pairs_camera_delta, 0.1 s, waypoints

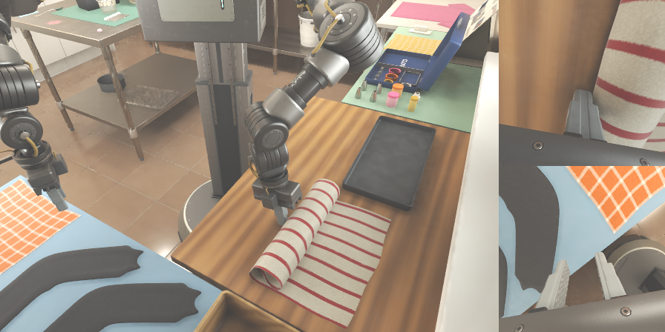R -447 80 777, 4 76 65, -50 -55 67, 34. L 85 139 843, 21 81 55, 81 18 -56, 0. Base. Camera 1482, -4 -76 -65

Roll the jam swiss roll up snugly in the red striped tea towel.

R: position x=-1 y=+0 z=+0 | L: position x=+8 y=-2 z=-9 rotation rx=-0.1 ry=+0.0 rz=+0.0 | base forward=+0 left=+0 turn_left=+0.0
